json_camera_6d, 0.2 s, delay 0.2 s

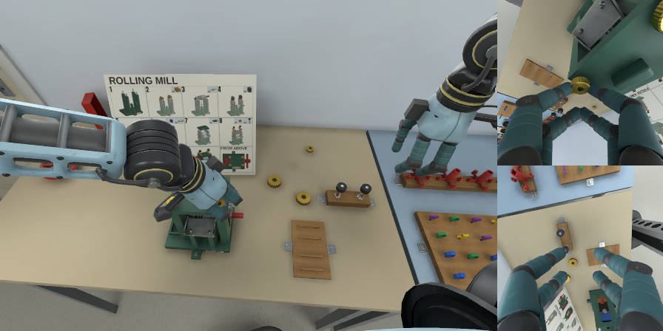R 306 -14 467, -1 62 79, -24 76 -60, 36, tips 19 -26 131, 19 26 131, -19 26 131, -19 -26 131. L -47 65 502, 34 36 87, -60 -63 49, 16, tips 18 16 130, 19 -16 130, -19 -4 127, -19 5 127. Base. Camera 1487, 0 -62 -78
{"right": {"position": [0.306, -0.014, 0.467], "rotation": [0.970, 0.196, -0.146, -0.244, 0.762, -0.600], "gripper": 0.036, "thumb": [0.019, -0.026, 0.131], "index": [0.019, 0.026, 0.131], "middle": [-0.019, 0.026, 0.131], "ring": [-0.019, -0.026, 0.131]}, "left": {"position": [-0.047, 0.065, 0.502], "rotation": [-0.723, 0.691, -0.005, -0.603, -0.627, 0.493], "gripper": 0.016, "thumb": [0.018, 0.016, 0.130], "index": [0.019, -0.016, 0.130], "middle": [-0.019, -0.004, 0.127], "ring": [-0.019, 0.005, 0.127]}, "base": [0.000, 0.000, 0.000]}

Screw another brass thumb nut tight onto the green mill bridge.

{"right": {"position": [0.307, -0.013, 0.467], "rotation": [0.970, 0.195, -0.146, -0.244, 0.762, -0.600], "gripper": 0.036, "thumb": [0.019, -0.026, 0.131], "index": [0.019, 0.026, 0.131], "middle": [-0.019, 0.026, 0.131], "ring": [-0.019, -0.026, 0.131]}, "left": {"position": [-0.045, 0.077, 0.492], "rotation": [-0.811, -0.040, 0.584, 0.436, -0.707, 0.557], "gripper": 0.001, "thumb": [0.018, -0.018, 0.109], "index": [0.019, 0.031, 0.091], "middle": [-0.019, 0.031, 0.095], "ring": [-0.019, -0.031, 0.095]}, "base": [0.000, 0.000, 0.000]}
